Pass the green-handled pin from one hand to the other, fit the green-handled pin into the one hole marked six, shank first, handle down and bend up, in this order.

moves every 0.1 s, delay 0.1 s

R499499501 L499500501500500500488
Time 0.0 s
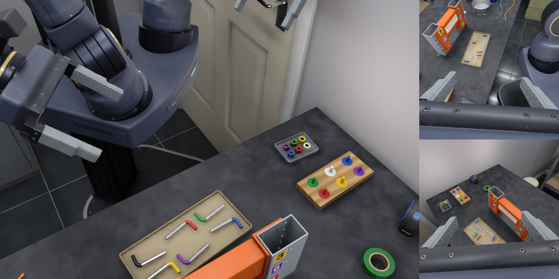C549 R461600345583555489490496401110e405549426 L522611427453568444428506569110e499548515

L497503494
L495509482500501500472
L493518472501502500500
L492526466501502500460
L492531465501501500467
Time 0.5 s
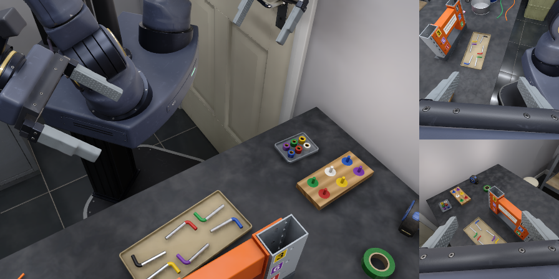C549 R460600345583555489490496401110e405549426 L519618416451569446429505571086e503550506

L494533466501501500469
L495535468501501500500
L494536470501502500485
L494539471
L494539472500501500488
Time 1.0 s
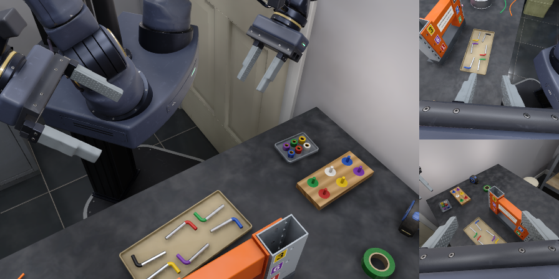C549 R460600344583555489490496401110e405549426 L516638399449570449432503573042e511559487

L494539474500501500500
L494540474501501500492
L493541475501501500500
L492541476500501500500
L492541478500501500500
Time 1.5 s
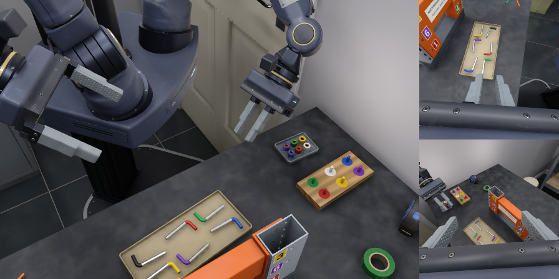C549 R460600344583555489490496401110e405549426 L512660384447570452434502575022e516573470

L491541479501501500500
L489542480501501500500
L487543481500501500500
L488537484500501500500
L489528489
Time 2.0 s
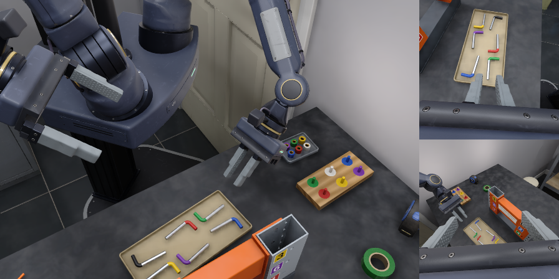C549 R460600344583555489490496401110e405549426 L506681374446571454435500576022e518586459

L493515494
L496506499
L499500501
hold
hold
hold
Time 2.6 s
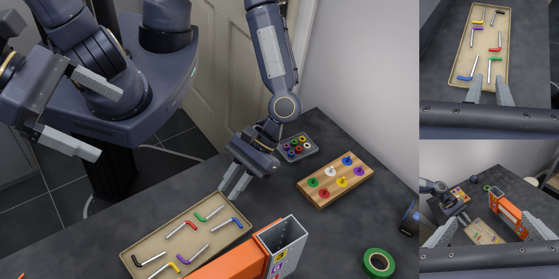C549 R460600344583555490490496401110e405549427 L504687372446571454435500576022e518593454

hold
L499498502
hold
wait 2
L493509496
L487518491
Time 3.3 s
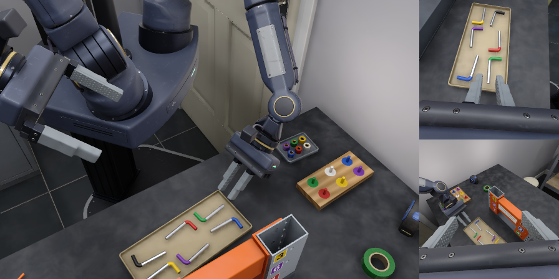C549 R460600344583555490490496401110e405549426 L503688371446571454435500576022e518594454

L486518490
L489513492e492511489
L491510494
L493507495
L496504497
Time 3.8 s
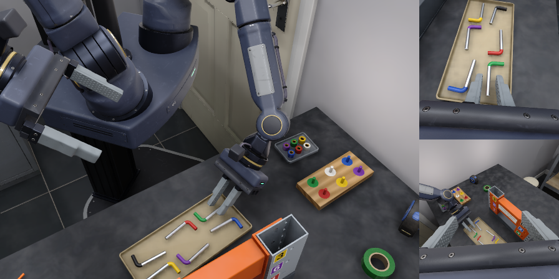C549 R460600344583555490490496401110e405549427 L497695367446571455436500576022e514600448

L497502499
hold
L499500501
L500500501500499500496
hold
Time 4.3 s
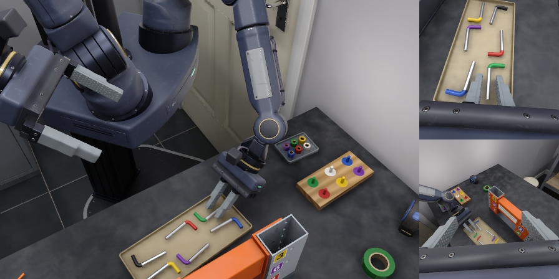C549 R460600344583555490490496401110e404549427 L497696366446571454435500576022e514601448

L499499501500500500500
hold
L500499501500500500496
hold
L500499501500500500496
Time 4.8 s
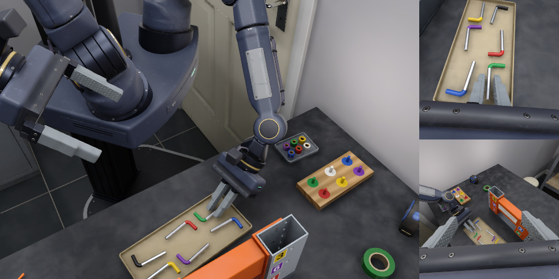C549 R460600344583555490490496401110e404549427 L497696366446571454435500576014e514601448

hold
L499499501500500500497
hold
hold
hold
R507512507504498500489 L502486504499501499500
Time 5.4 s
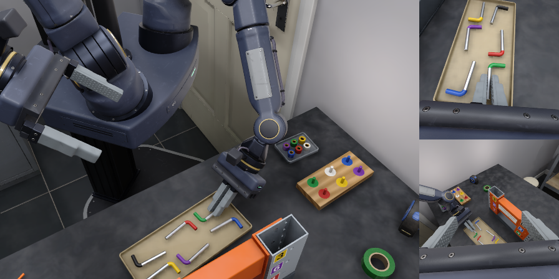C549 R460600344583555490490496401110e404549427 L497696366446571454435500576007e514601448

R514525513509496501473 L505473506497501499500
R519536517512494501500 L508468508492503496500
R521543519514493501460 L509472509488505493500
R521547520515493501460 L510475510485507492500
R521547519515493501460 L511478512484507492500
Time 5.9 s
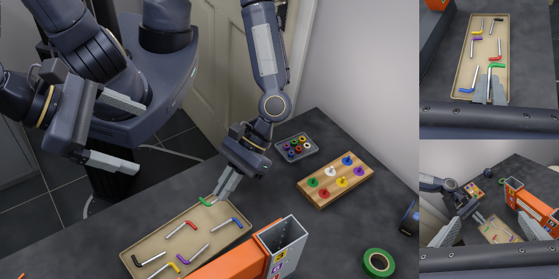C549 R471620352582556511501518402085e411547412 L501682370449567447441518579007e519590457

R521546519515493502466 L512481513485507492500
R521547519516492502464 L513483514485507492500
R521546519515493501500 L513486514485506492500
R522544521515493501487 L513488515484506492500
R524541523515493502500 L512488515485507492500
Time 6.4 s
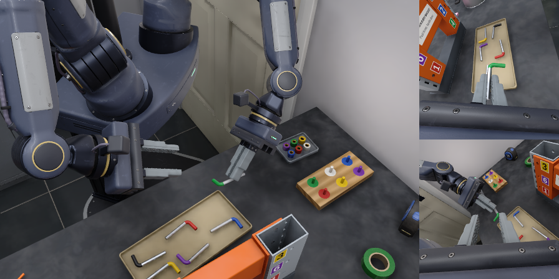C549 R483645362578550538513546412028e432551384 L508674376451557434455548576007e532588473

R527539525516492502500 L513487516485507492500
R529535527515493501500 L513486515485507492500
R530531529513494501500 L512486515485507493500
R525522525507497501500 L509487512488505494500
R519514519 L506490509491504495500
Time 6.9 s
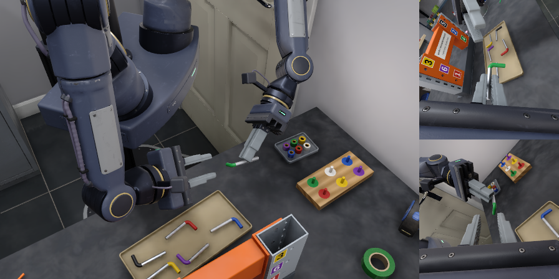C549 R498663375571540558522566428028e453566366 L514668383449546427470570565007e541591486

R496495498 L500499502500500500500
hold
R493495495499500500500
hold
R499499501
